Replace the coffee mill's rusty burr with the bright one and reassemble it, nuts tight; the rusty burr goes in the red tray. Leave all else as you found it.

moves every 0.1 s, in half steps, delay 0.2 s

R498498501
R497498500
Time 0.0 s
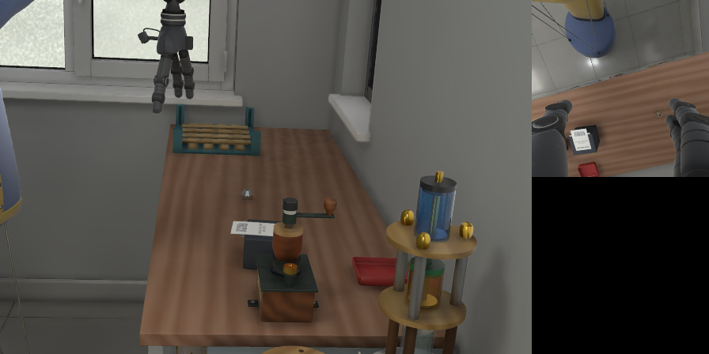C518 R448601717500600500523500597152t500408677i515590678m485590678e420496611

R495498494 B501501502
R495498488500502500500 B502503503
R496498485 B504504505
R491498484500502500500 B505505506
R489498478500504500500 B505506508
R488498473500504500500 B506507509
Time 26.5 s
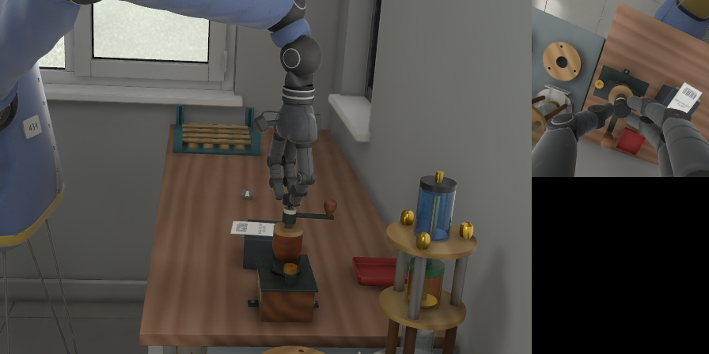C518 R521616605501600500460500591018t500479676i515520678m485520678e435510538

R459508482e475508471
R444532474e471524454
R432544469e465532443
R426550466e461538439
R425554467e462544440
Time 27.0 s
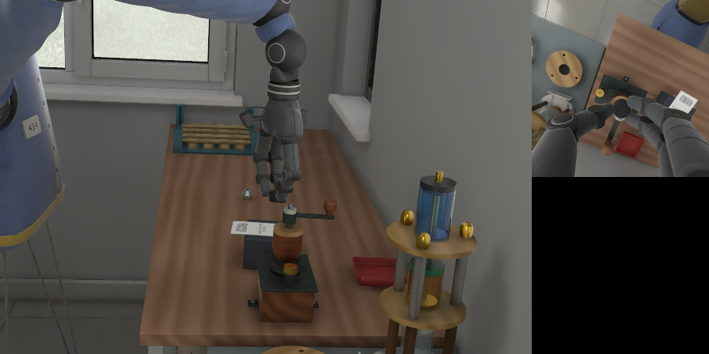C518 R510618600501600500460501591018t500479676i515520678m485520678e427513528

R431562472e469548445
R442572475e478550453
R456584482e493550464
R468590487e505552472
R482594494e519550482
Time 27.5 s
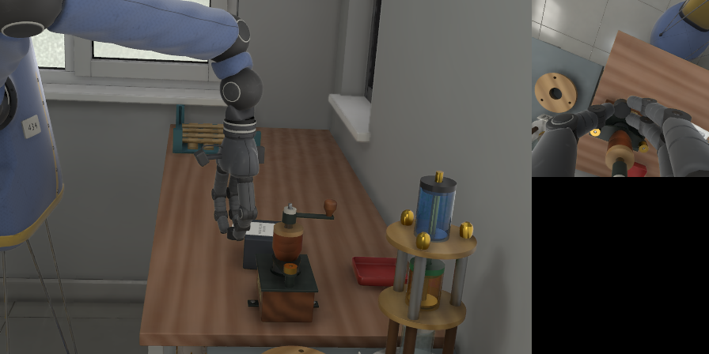C518 R493637591501600500460501591018t500479676i515520678m485520678e419525515

R492594499e527552488
R496588501t500512496i500489496m500489496e530572483
R497580500e526576481
R497558500
R497536503
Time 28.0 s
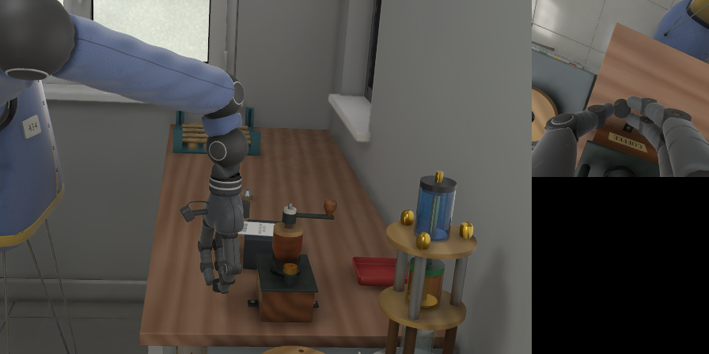C518 R490663589500600500460500591019t500479676i515520678m485520678e427541511

R498522504e508526494
R500514503e505526493
R498506501e500520494
Re499512496
hold
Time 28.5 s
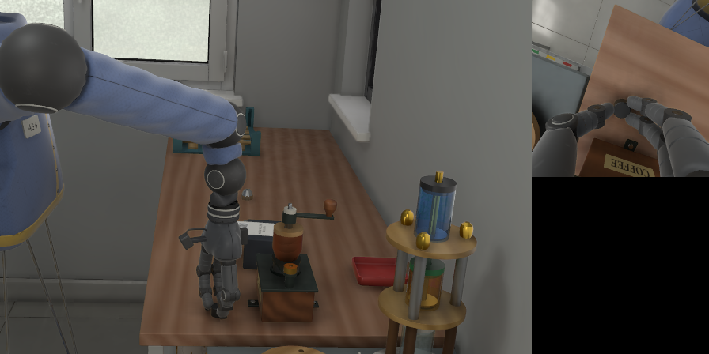C518 R490672589501600500460500592019t500478676i515520677m485520677e429547510

hold
Rt500510497i500492498m500492498
R498496501t500503499i500497499m500497499
Rt500499500i500501500m500501500
Rt500498500i500502500m500502500
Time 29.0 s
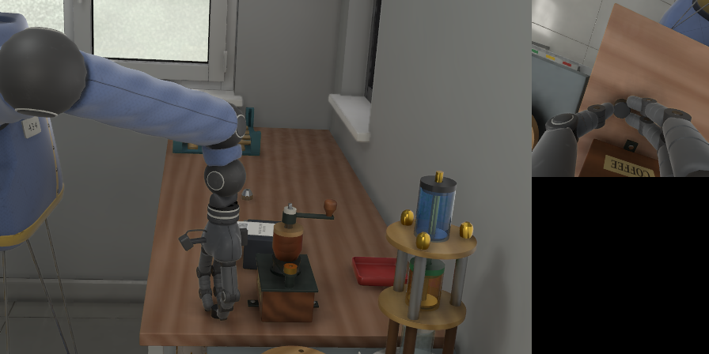C518 R490672589501600500460500592019t500478676i515520678m485520677e429547509

Rt500497500i500503500m500503500
R498496501t500496500i500504500m500504500
R498488501t500493500i500508500m500507500
R498476501t500495500
R498456504
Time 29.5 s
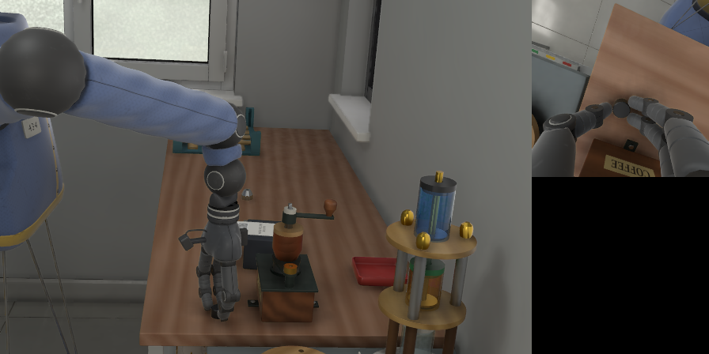C518 R490672589501600500460500592027t500473676i515524678m485524678e428546509

R498434504m500502500
R500414503e476468499
R500404503e473460502
R504398505501500502500e475460505
R509400508e482460510
